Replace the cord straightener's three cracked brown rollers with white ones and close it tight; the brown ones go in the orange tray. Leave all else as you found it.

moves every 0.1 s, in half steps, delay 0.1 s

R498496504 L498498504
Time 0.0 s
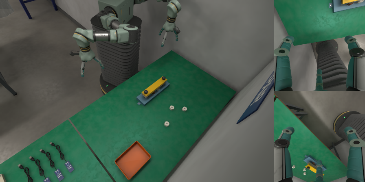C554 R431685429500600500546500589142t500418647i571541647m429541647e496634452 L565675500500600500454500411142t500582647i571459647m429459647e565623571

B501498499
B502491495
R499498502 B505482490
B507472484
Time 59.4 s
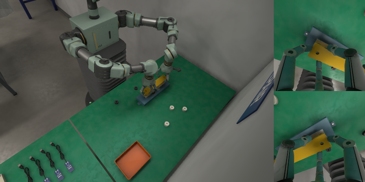C554 R528718409500600500404500529050t500467646i528517646m471518646e461643389 L562718441500600500523500403049t500532646i527484646m471482646e566649511

R458440494 L457440492
R423452487 L422452486
R392468482 L389468482
R368484479 L367484477
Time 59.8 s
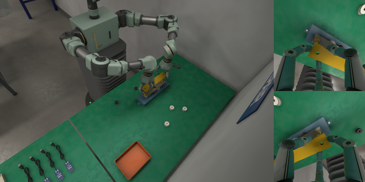C554 R522710408500600500404500529050t500467646i528516646m471518646e454638384 L556710440500600500523500403049t500532646i527484646m471482646e565645509

R357494475 L356492476
R354500475 L354500475
R356508476 L356508476m516514494
R361524480 L360522478
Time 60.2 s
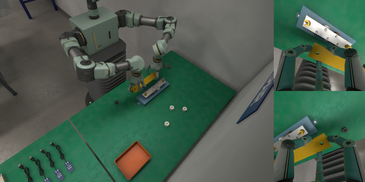C554 R502709404500600500404500529050t500467646i528516646m471518646e437636373 L536709436500600500523500403049t500532646i527484646m471482646e563645499

R370540480 L368540479
R385564483i483491493m516486493 L385562483
R403582486 L403582486
R426598490 L426598490
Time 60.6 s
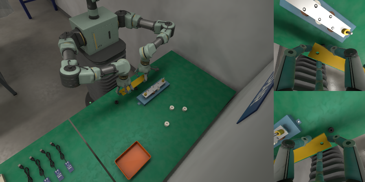C554 R483715401500600500404500529050t500467646i528516646m471518646e423640367 L518715433500600501523500403049t500533646i527484646m471482646e558651488

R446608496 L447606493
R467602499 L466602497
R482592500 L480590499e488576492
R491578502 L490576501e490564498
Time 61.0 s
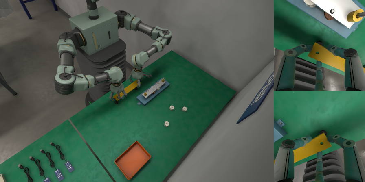C554 R475730399500600500404500529050t500467646i528516646m471517646e418650365 L509731432500600501523501403049t500533646i527484646m471482646e555662483

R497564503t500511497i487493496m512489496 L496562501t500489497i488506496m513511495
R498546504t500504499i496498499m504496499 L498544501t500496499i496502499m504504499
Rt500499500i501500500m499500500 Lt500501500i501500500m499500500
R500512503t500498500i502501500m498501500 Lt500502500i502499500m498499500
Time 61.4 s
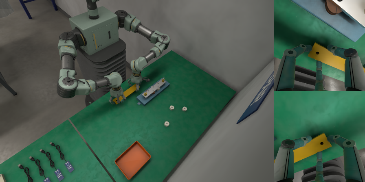C554 R475740399500600500404500529052t500466646i529517646m470518646e419656365 L509740432500600501523501403051t500533646i527484646m470482646e554669483

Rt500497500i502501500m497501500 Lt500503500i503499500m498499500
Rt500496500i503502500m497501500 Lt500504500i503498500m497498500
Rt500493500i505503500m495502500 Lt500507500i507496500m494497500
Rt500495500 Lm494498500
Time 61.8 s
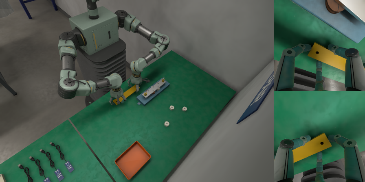C554 R475741400500600500404500529059t500462647i532519646m467519646e419656365 L509741431500600500523500403058t500537646i530482646m467480646e554669483

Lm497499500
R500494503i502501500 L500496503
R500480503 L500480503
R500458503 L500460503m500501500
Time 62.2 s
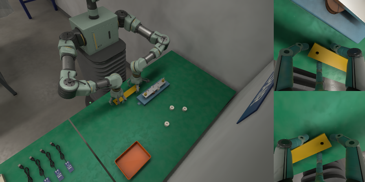C554 R475741399500600500404500529067t500458646i536521646m464521646e419656365 L509741431500600500523500403068t500542646i536479646m463478646e554669483

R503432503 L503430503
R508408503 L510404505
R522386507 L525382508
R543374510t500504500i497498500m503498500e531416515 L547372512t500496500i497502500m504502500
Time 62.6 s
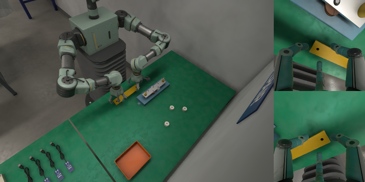C554 R475732399500600500404500529067t500458646i536521646m464521646e418649365 L509731432500600500523500403068t500542646i536479646m463479646e556661484

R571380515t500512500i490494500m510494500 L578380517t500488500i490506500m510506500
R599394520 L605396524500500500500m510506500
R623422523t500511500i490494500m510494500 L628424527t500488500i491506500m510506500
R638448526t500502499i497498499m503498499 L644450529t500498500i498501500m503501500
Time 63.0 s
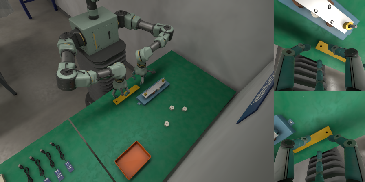C554 R485715401500600500404500529048t500469647i528516646m472516646e428638369 L520715434500600500523500403048t500531646i528484646m472484646e560649493

R647470527t500507498i492495497m508495497 L651474531t500494498i492504498m508504497
R651486528t500500501i499500500m501500500 L655486533t500500501i499500500m501500500
R651494528t500505499i495497499m505497499 L655494533t500495499i495503499m506503499
R645500528t500500501i501501502m499501502 L651500531t500500501i500500501m500500501
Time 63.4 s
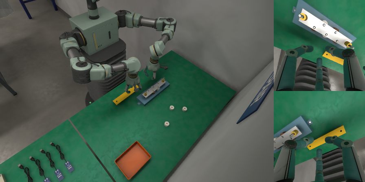C554 R507710405499600500404499529036t500474646i523513645m477513645e447637378 L543710438499600500523500403038t500527646i523486645m477487645e565646506

R619516522499500498500t500503499i497498500m503498500 L623516526t500497499i497502499m503502499
R585536516t500507498i492495497m508495497 L591536520t500493498i491506497m509505497
R546558508t500501500i498499500m502499500 L552556511t500499500i499501500m501501500
R520570501t500497501i503502501m497501501 L524570506t500503501i503499502m497498502
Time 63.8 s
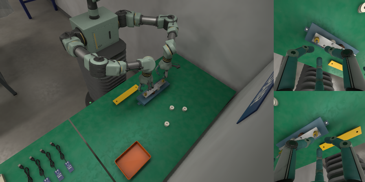C554 R525713408499600500404499529026t500479645i518510644m482510644e460641388 L561713442499600500523500403026t500522645i518490644m482490644e566648512

R504574499 L507574502t500505502
R500570500t500502501i499499501m501499501 L500568500t500498501i499500502m501500502
R498552501t500506501i496498501m504498501 L497550500t500492500i494503500m506503500
R498530501t500503499i495497499m505498499 L497530500t500496499i494503498m506503498
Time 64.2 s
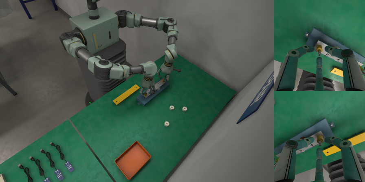C554 R527724408499600500404499529031t500476646i521512646m479511646e462648388 L563724442500600500523500403032t500524647i521488647m479488647e566654511

R496512501t500502500i498499500m502499500 Lt500498500i497502500m503502500
R496504501t500505500i496498500m504498500 L496504501t500496500i496502500m504503500
Rt500504501 Lt500496501i498501501m502502501
Rt500505500i496498500m504498500 Lt500496500i497502500m503502500
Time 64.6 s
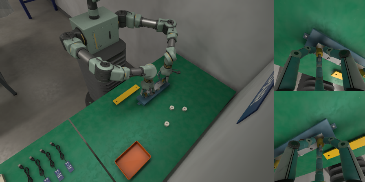C554 R527727408499600500404500529022t500482647i517510647m483510646e462649388 L563727442500600500523500403020t500518646i515491647m485491647e566655511

Rt500502499i497498499m503498499 Lt500497498i495503497m505503497
Rt500506497i491495495m508496496 L498498501t500492496i489507494m511506494
Rt500509495i486492492m512493493 Lt500489493i484509490m516509490
Rt500506497i489494494m509495495 Lt500489495i485508492
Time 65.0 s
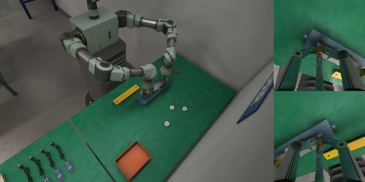C554 R527727408499600500404500529015t500485646i515509646m487508646e462650388 L563727442500600500523500403015t500516646i513493646m487493646e566655511

Rt500506497i489494494 Lm514508492
Rt500505497i490495495m508496496
Rt500506497i489494494m508495495 L496496498
Rt500507496i488493493m510494494 Lt500490495
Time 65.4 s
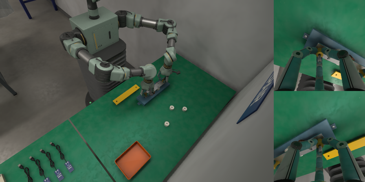C554 R527727408499600500404500529015t500486645i515508646m487507645e462650388 L563727442500600500523500403014t500515646i513493645m487493645e566655511

Rt500509496i486492492m512493493
Ri485492492
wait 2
R497480500 L496478501
R497464500 L497462503
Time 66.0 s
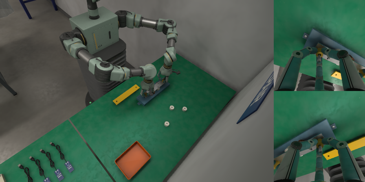C554 R527727408499600500404500529014t500486645i515508646m487507645e462650388 L563727442500600500523500403014t500515645i513493646m487492645e566655511

R497446500 L497446503
R496438501 L497438503
R496434501 L496436501
R497436505 L495436504
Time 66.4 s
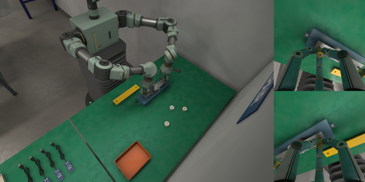C554 R527721408500600500404500529014t500486645i514508646m487507645e461644388 L563720442500600500523500403014t500515645i513493646m487493645e566650512

R498436523t500505497i491495495m508496496 L498436523
R499438548 L499440548
R501452587 L501452587
R501470618 L502470619
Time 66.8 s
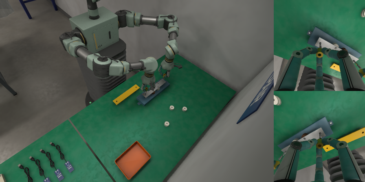C554 R527712411500600500404500529014t500485645i514508646m487507645e462639390 L563712445500600500523500403014t500515645i513493646m487493645e567645518

R502488641 L503488642m513509492
R503502651 L504504649
R503524645 L503524645
R501546633 L501546631
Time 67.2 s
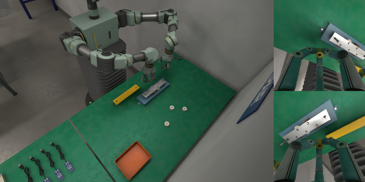C554 R528710431500600499404500529014t500485645i514508645m487507645e469638398 L564710465500600499523499403014t500515645i513493645m487493645e567645538

R500574608 L499574606
R499596582 L498596581
R497612552 L499612551
R496618530 L498618528
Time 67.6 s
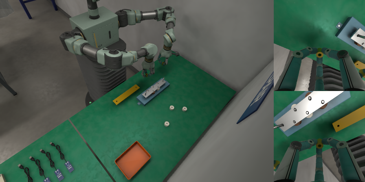C554 R529721447499600500404500529014t500485645i514508645m487507645e476647405 L565721481500600500523500403014t500515645i512493645m487493645e566652551

R496612514 L496610514
R495598507 L497596505
R497572503t500507497i490495495m509496495 L495570504
R496548501t500505498i493497497m506498497 L497546503t500492496i490506494m511506494
